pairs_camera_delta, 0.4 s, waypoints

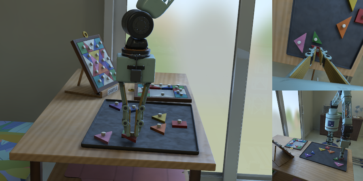R -12 123 1467, -5 97 24, 100 3 5, 13. Camera 1293, 4 -97 -25

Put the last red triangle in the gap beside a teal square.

position x=+14 y=-43 z=+33 rotation rx=+0.0 ry=-0.2 rz=-0.3 grip=-5
